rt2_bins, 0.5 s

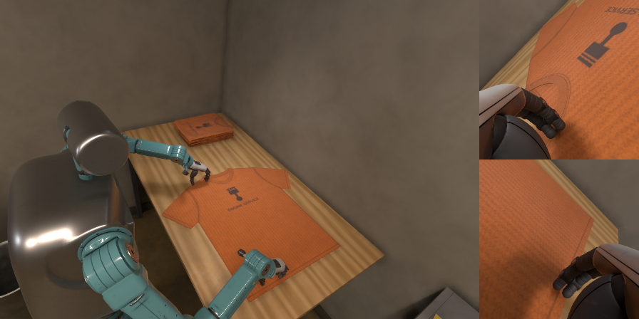R 553 -304 832, 0 0 -100, 100 0 0, 60, tips 15 9 124, 21 84 126, 4 84 125. L 552 311 832, 0 0 -100, -100 0 0, 60, tips 15 -9 124, 21 -84 126, 4 -85 125. Base. Camera 75 -666 1788, 48 65 -59, 84 -53 10

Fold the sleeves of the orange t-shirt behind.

0 128 129 122 128 128 128 96 128 128 128 128 128 128 128 128 128 128 128 122 128 128 128 95 128 128 128 128 128 128 128 128 128 128 128 128
